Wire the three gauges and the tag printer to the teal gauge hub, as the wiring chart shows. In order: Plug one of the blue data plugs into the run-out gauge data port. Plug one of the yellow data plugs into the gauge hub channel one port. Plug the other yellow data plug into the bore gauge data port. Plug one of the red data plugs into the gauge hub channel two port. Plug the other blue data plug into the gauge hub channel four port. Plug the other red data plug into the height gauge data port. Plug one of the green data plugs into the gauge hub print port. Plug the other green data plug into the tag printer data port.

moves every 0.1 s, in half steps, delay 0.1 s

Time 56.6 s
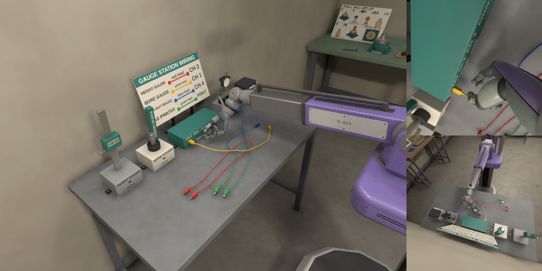C536 R493700529417526450517596522022t516542621i520580624m505579624r492525574l481528573e550657527

R612480549520514448500
R613488547520518448500
R615492547519520449500
R611494546516522451500
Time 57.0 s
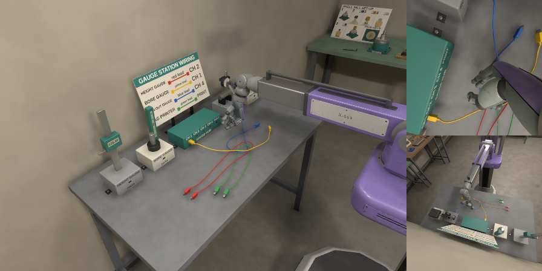C536 R517697540428560464551580531022t515542621i520580624m505579624r492525574l481528573e557643527

R611500546516524451500
R613502547519524449500
R611504546518526451500
R610504548519528449500
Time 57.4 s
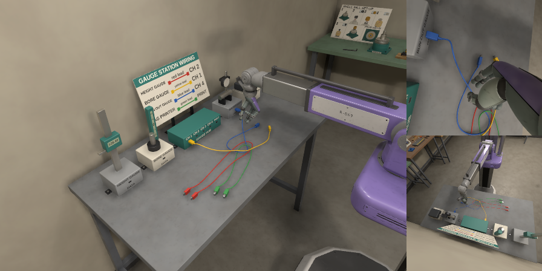C536 R541698550448584483579554529022t515542621i520580624m505579624r492525574l481528573e562640528

R606506546520528448500
R605508546520528448500
R599512544522528448500
R593514542522528446500
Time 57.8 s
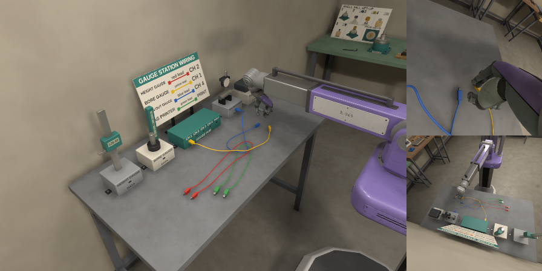C536 R563700561479598502596521516022t515542621i520580624m505579624r492525574l481528573e564643532

R585514536524526447500
R575514533523524449500
R570516530523522451500
R562518530520518458500
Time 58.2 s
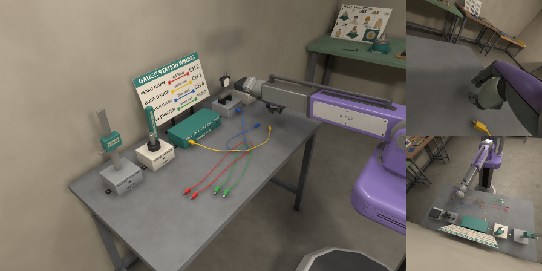C536 R583703569516597518599484499022t515542621i520580624m505579624r492525574l481528573e563655537

R555520525515514465500
R542518518509510476500
R526514512505506487500
R513508505
